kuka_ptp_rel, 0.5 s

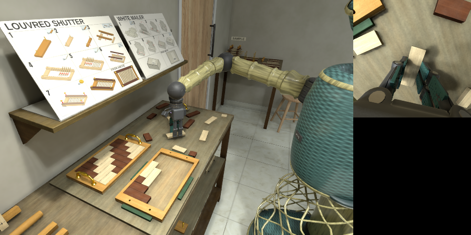R joints 99 41 79 104 95 84 34, 738 -133 48, 0 -1 -100, 47 -88 1, 32. Torso joints 521. Camera 617 797 634, 11 -87 -47, -99 -13 0

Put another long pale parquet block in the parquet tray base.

PTP_REL {A1 0.74, A2 -7.89, A3 2.54, A4 -3.68, A5 2.24, A6 1.82, A7 -5.33}
GRIP(0.0)
SET_torso({t1 1.7})
